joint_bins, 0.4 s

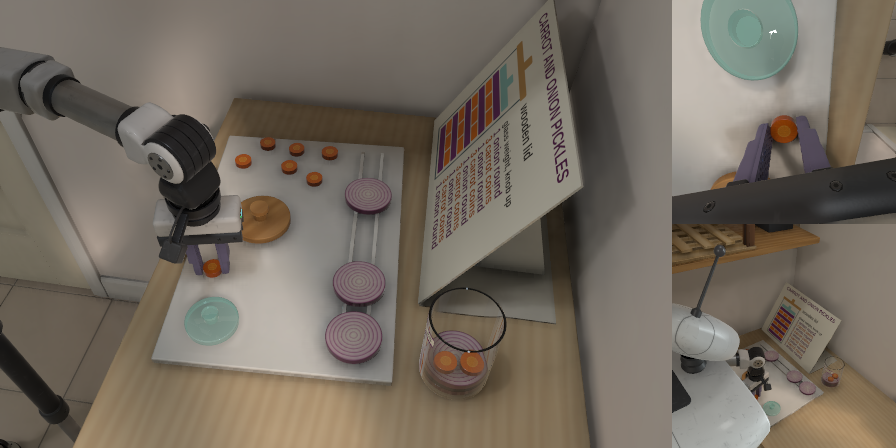R joints -109 88 92 133 93 90 54, 499 242 26, 0 0 -100, -98 -22 0, 28. Torso joints 605. Base. Camera 765 -260 717, -11 66 -75, 99 15 -1

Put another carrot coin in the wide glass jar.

128 130 123 128 123 130 128 43 128 128 128 128
